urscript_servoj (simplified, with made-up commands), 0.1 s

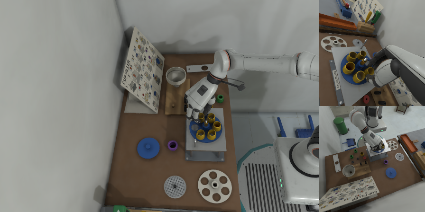R joints 32 8 108 23 71 -113, 549 -145 169, 0 2 -100, 76 65 2, 27, tips 22 42 176, 34 90 178, 9 91 177, -14 61 80, -31 60 72. Torso joints 376. Base. Camera 596 445 1173, 13 -53 -84, -99 -8 -10
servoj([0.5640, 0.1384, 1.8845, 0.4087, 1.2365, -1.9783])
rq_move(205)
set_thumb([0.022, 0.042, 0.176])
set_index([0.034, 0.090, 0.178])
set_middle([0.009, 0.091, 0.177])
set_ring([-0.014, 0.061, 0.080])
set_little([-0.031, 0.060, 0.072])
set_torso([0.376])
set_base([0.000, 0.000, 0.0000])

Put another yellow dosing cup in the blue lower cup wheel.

rq_move(196)
set_thumb([0.022, 0.040, 0.176])
set_index([0.034, 0.093, 0.178])
set_middle([0.009, 0.093, 0.177])
set_ring([-0.014, 0.059, 0.080])
set_little([-0.031, 0.060, 0.073])
set_base([0.000, 0.000, 0.0005])
